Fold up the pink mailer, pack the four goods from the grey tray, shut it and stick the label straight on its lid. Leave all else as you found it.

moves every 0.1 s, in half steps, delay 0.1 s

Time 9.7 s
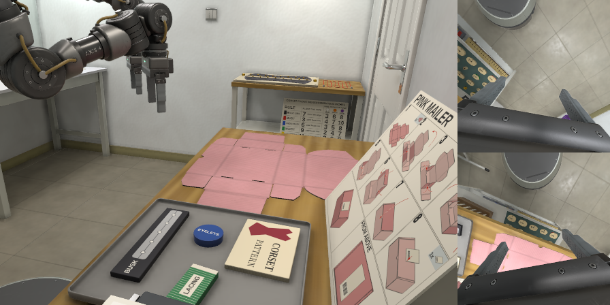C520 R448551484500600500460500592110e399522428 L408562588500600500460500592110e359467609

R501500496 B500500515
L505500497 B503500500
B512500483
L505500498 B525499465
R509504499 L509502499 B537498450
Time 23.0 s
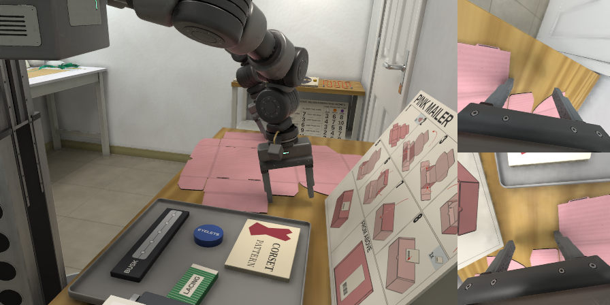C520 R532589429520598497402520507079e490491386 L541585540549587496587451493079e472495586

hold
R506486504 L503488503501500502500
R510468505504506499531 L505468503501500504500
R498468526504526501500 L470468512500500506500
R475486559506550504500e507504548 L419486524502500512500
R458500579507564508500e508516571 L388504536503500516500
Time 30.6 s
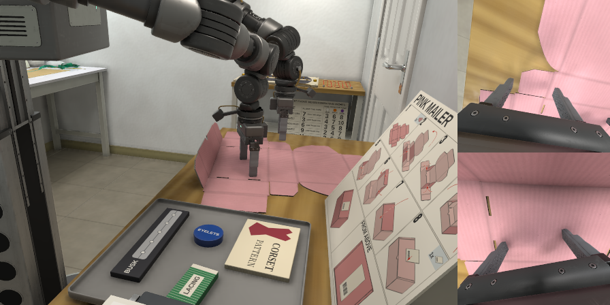C520 R511591477500600500483500599109e488500426 L540584525499600494491494401080e488484546

hold
hold
hold
L502504499
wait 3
L507524496500502500500
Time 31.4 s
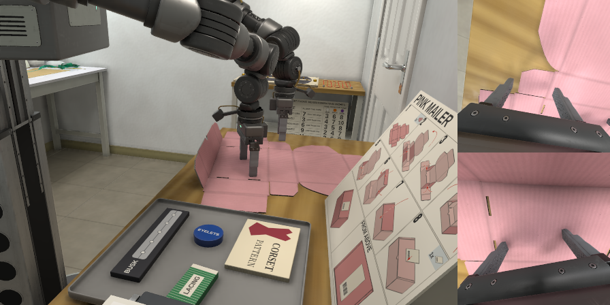C520 R511591477500600500483500599109e488500426 L540584525499600494491494401080e488484546

L511544490500504500500
L510546491e492546463
L506528494e494532477
L501514491
L501508483
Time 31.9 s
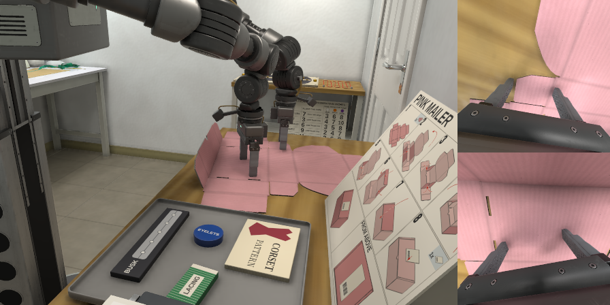C520 R511591477500600500483500599109e488500426 L541591524499600495490495401080e488492540

L501504483
L502500487
L502492493496500501500
L501480491494500502500
L502470487492500501500
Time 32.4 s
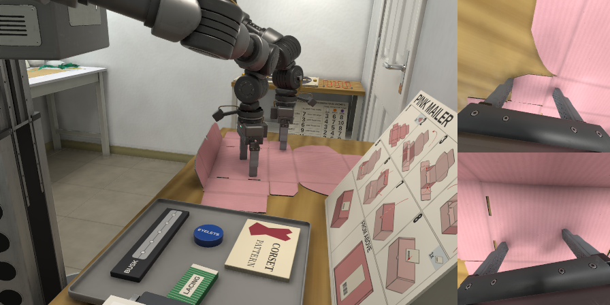C520 R511591477500600500483500599109e488500426 L541590522500600495490495401080e488491539

L501464483488500502500
L501462477488500502500
L499460471486502502500
L498462461486502502500
L497464453486502502500
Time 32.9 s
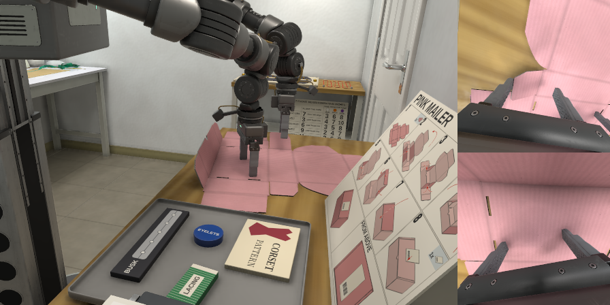C520 R511591477500600500483500599109e488500426 L541580519499599488490488401081e488484546

L497470446486500502500
L496480442486500502500
L497492438484502503500
L497498444484502503500
L501494485
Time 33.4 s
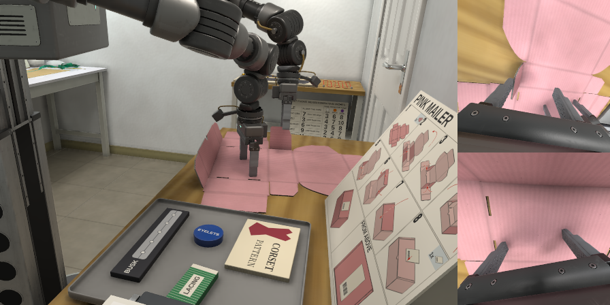C520 R511591477501600500483500599109e488500426 L540572509498598481490481402080e489479546

L507488534
L513502572500500500500
L515526577504500499500
L512556555508500499500
L513568525510500499460
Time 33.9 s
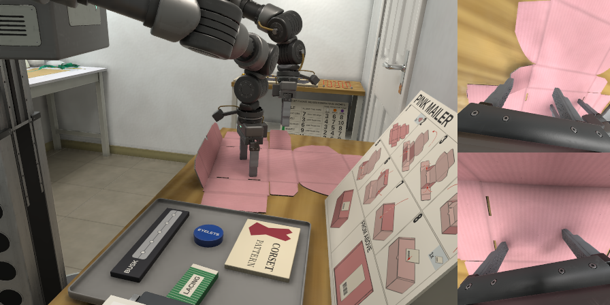C520 R511591477500600500483500599109e488500426 L541573518498598479490479403080e488479551

L506562494516500499500
L503548478523500499460
L501528472525500498460
L499518471522500497460
L503512482514500498469
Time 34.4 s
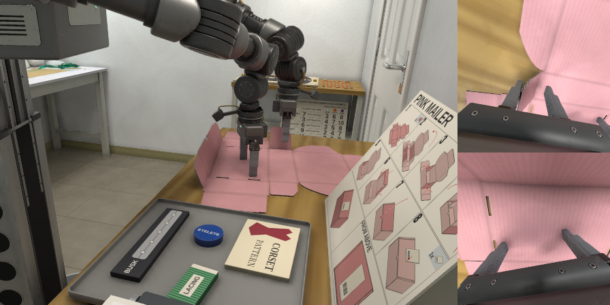C520 R511591477500600500483500599109e488500426 L541584516499600495490495401040e489487538

L503506495506500500500
hold
hold
L504502499
hold
hold
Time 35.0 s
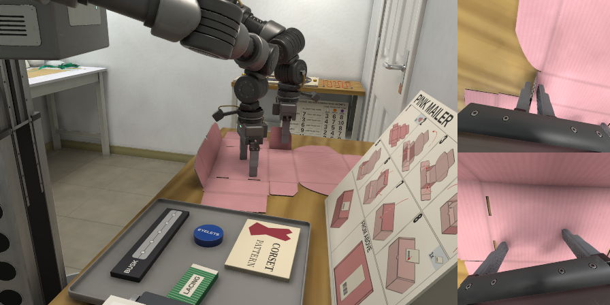C520 R511591477500600500483500599109e488500426 L541585515500600500490500401013e488488533

hold
L504502501500500500496
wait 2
L502504499500500500497
L502504499500500500497
hold
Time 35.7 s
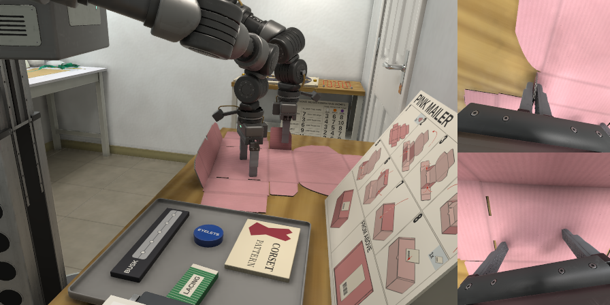C520 R511591477500600500483500599109e488500426 L541585515500600500490500401006e488488533

L503504503501500502497
hold
hold
L504504505501500502505
hold
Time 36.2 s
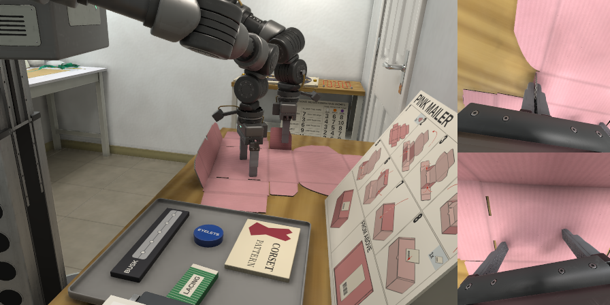C520 R511591477500600500483500599109e488500426 L541585514500600499490499401002e488488533

hold
L504504505503500501500
hold
hold
L494502508503500495500
L488492508501500485500
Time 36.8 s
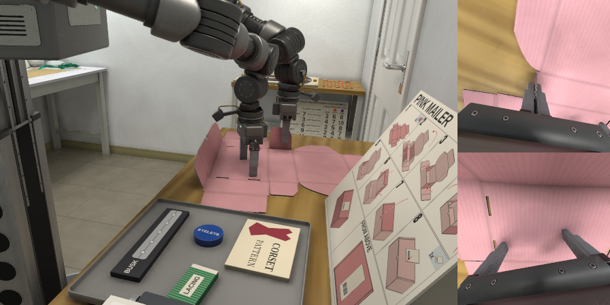C520 R511591477500600500483500599109e488500426 L541585514500600499490499401002e488488533

L477484507500500479500
L469480508497502478500
L462480506498502480500
L457480504498502482500
L452486501498504482500
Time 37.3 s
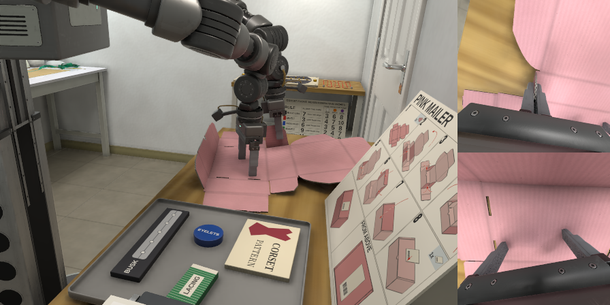C520 R510591477499600500480500598109e488500426 L537582516520598499491500400003e487482555

L451494499496506482505
L453502498497506484500
L455510498498506486500
L455518498498504492500
R506522494 L457526497499504496500
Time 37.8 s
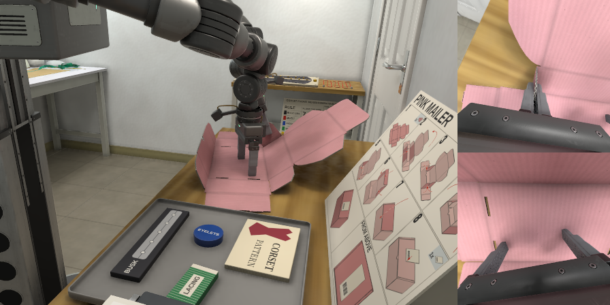C520 R510591477499600500480500598109e488500426 L528579517541591497492500400003e484481569

R509508495500508500500 L461532498501506502500
R508490493502508499460 L466538498501506504500
R503462476510498492460 L470540497499506504500
R490434457521482487460 L472542499501504504500
R487434433525470481460 L477538499
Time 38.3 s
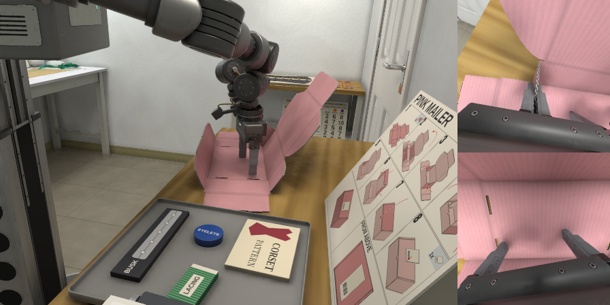C520 R510589477500600501482499598110e489499421 L522581518546589495491499400003e481484573

R490452419527464479460e499482330 L481538500
R496474411526460477460 L485536501504504505500
R499488408524456475460 L489534499
R501494405524454475460 L492530501
R502496409524458475465
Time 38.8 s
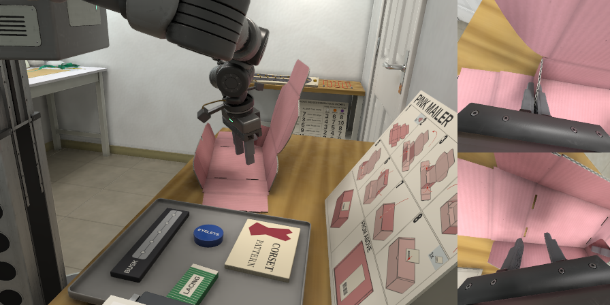C520 R507577456516595526450484585035e487496379 L518585518547588494490499400003e480488574

R502498436515472482500
hold
R504500501
R503504503501500502500
hold
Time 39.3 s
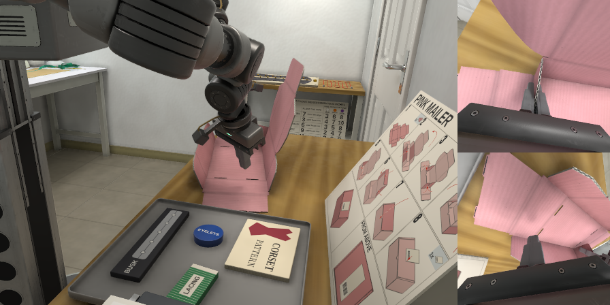C520 R507576443520589540432484571000e477498358 L517585518547588495490499400002e480488574

hold
R520510477504492499500 L497524499503500501500
R536516457507482496500 L496528499501500497500
R547520443510478492500 L492532501501502496500
R545518445511478494500e476496466 L492532501501502497500
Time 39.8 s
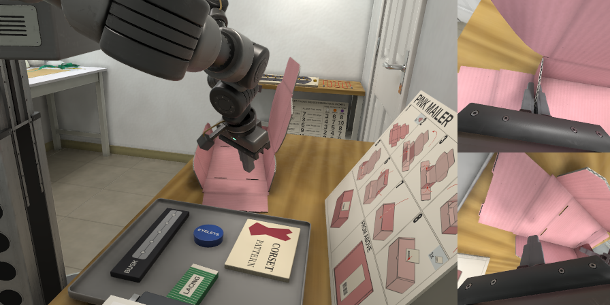C520 R510577440519588543428482567000e474498355 L517586518549587495490499400003e480489574

R531512465e487494481 L496528499
R515506487e498494494 L498524501
hold
R504502501500500500500
hold
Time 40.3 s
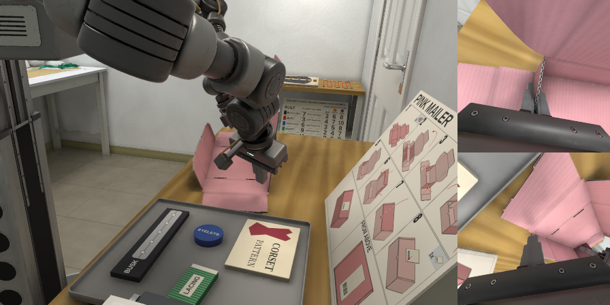C520 R516579432517585549421481559000e472498350 L516588518552585495490500401003e479491575

hold
R539520502 L502516499502500506490
R568532509
R554526535 L502518499501502497500
R510508556499500498500 L502520499500502487500
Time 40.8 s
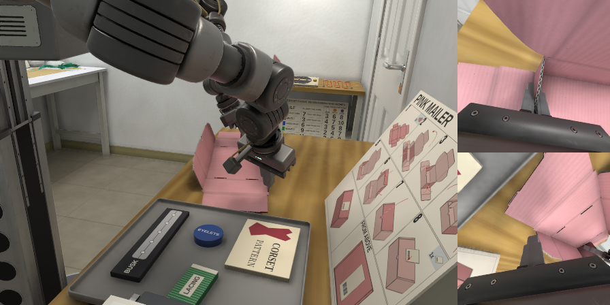C520 R522582432517585550421481559000e474499354 L516588517551586495490500400002e480491574

R464500552498502492500 L499522503501502483500
R440498534494502487500 L497522503499500485500
R435504534491502484500e492510494 L496520501501500491500
R445508543486504483500
R459512562481506481500
